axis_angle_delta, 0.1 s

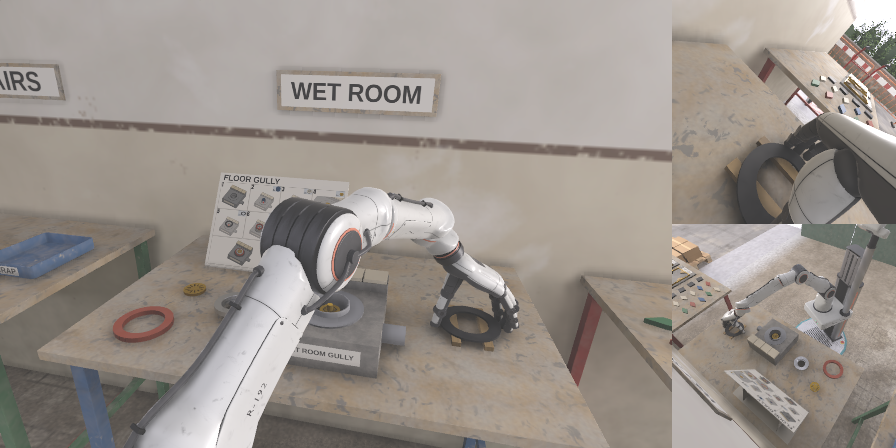R 836 -55 23, 0 -1 -100, 66 -75 1, 136, tips 21 -13 176, 30 148 177, 5 147 177, -17 146 173, -40 145 146. Base. Camera 4 -256 548, 76 55 -35, 60 -80 3

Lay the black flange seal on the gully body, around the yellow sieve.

position: 0.0 0.0 0.0; thumb: 0.0 -0.2 -0.1; index: 0.0 0.2 -0.1; middle: 0.0 -0.2 0.0; ring: 0.0 -0.3 0.0; little: 0.0 0.1 0.1
